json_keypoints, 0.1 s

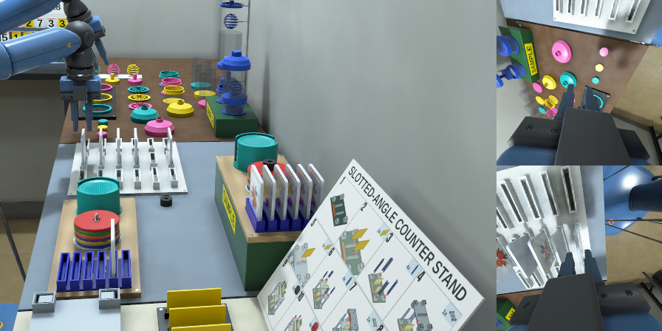R 366 52 110, 0 0 -100, -100 -1 0, 22. L 407 332 211, 37 14 -92, -93 5 -36, 22. Base. Camera 463 -1539 630, 19 91 -37, 98 -19 5
{"right": {"points": [365.9, 52.3, 230.5, 386.8, 52.2, 110.5, 344.8, 52.0, 110.5]}, "left": {"points": [362.9, 316.0, 321.5, 387.5, 333.5, 203.6, 426.2, 331.4, 218.7]}, "base": [0.0, 0.0, 0.000]}

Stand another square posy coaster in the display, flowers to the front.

{"right": {"points": [365.8, 51.3, 219.2, 386.6, 51.4, 99.2, 344.6, 51.2, 99.3]}, "left": {"points": [362.9, 315.7, 321.8, 387.6, 333.3, 203.9, 426.2, 331.2, 218.9]}, "base": [0.1, 0.0, 0.000]}
